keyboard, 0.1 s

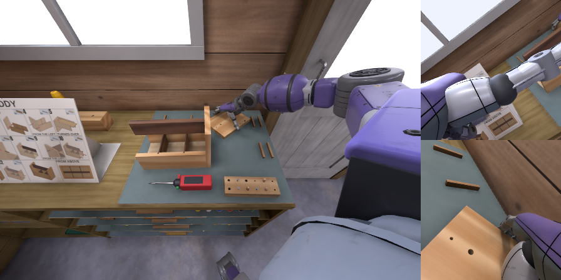R 77 484 538, 0 100 0, -68 0 73, 96, tips 15 -36 107, 21 122 113, 4 120 116, -12 120 113. L -408 167 70, 0 100 0, 2 0 -100, 5, tips 123 -19 42, 24 -45 57, 2 -33 62, -10 -38 59. Base. Head -36 49. Camera 501, 0 75 66, 100 0 0

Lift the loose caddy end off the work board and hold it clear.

R> d1 s2 q4
